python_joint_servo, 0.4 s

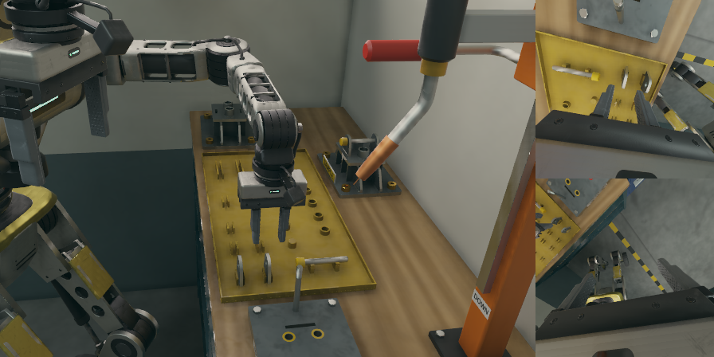R joints -11 140 39 97 142 -99 34, 349 -257 395, 0 0 -100, 0 -100 0, 110. L joints 94 16 -97 76 95 -86 -4, 502 47 104, -1 0 -100, -90 -44 1, 36. Torso joints 342. Base. Camera 683 -681 653, -22 84 -50, 96 27 4
right.servo_j([-0.190, 2.436, 0.681, 1.696, 2.471, -1.730, 0.600])
right.gripper.move(0.110)
left.servo_j([1.639, 0.278, -1.686, 1.327, 1.664, -1.499, -0.076])
left.gripper.move(0.036)
torso.move(0.342)
base.move(0.000, 0.000, 0.000)

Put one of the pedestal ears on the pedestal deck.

left.servo_j([1.606, 0.273, -1.696, 1.320, 1.635, -1.467, -0.078])
